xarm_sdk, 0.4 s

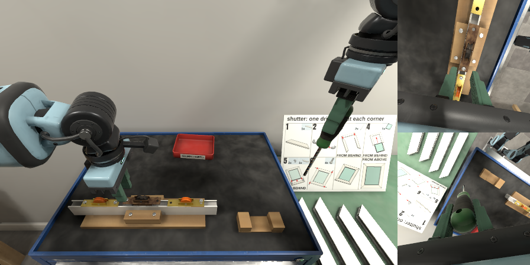R 408 -264 281, -1 -1 -100, -69 73 0, 33. L 371 180 109, 2 1 -100, -100 2 -2, 26. Base. Head 0 38. Camera 119 1 481, 79 0 -61, 0 -100 0
right.set_servo_cartesian([407.9, -264.5, 281.3, -180.0, -0.5, -136.7])
right.set_gripper_position(254)
left.set_servo_cartesian([371.1, 180.0, 108.9, -179.0, 0.4, -90.9])
left.set_gripper_position(198)
base.move(0.0, 0.0, 0.0)
head.move(0.0, 37.9)

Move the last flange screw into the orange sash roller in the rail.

right.set_servo_cartesian([408.1, -265.1, 281.6, -180.0, -0.5, -136.7])
right.set_gripper_position(11)
left.set_servo_cartesian([371.1, 186.0, 100.9, -179.1, 0.7, -90.9])
